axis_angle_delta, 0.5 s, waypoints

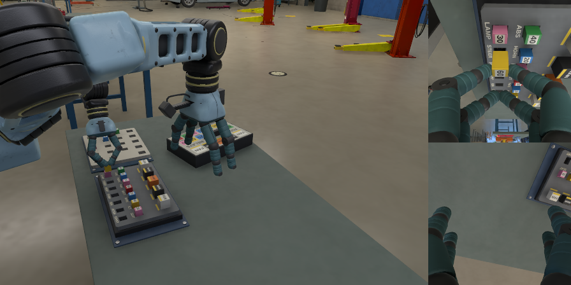R 332 -397 274, 0 0 -100, 0 100 0, 112, tips 19 -66 131, 19 66 131, -19 66 131, -19 -66 131. L 308 2 84, -14 -42 -90, 95 -30 0, 14, tips 18 16 130, 19 -15 130, -19 -7 128, -19 7 128. Base. Camera -57 -840 599, 61 64 -46, 73 -68 2

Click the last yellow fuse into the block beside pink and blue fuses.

right position: 0.0 0.0 0.0; rotation: 0.41 -0.90 -0.12 0.1
left position: -0.5 -1.9 -2.2; rotation: -0.98 -0.02 0.21 0.5; gripper: 0.0; thumb: 0.0 -0.7 -0.2; index: 0.0 1.1 -0.4; middle: 0.0 0.3 -0.1; ring: 0.0 -0.3 -0.2
base: 0.0 0.0 0.0
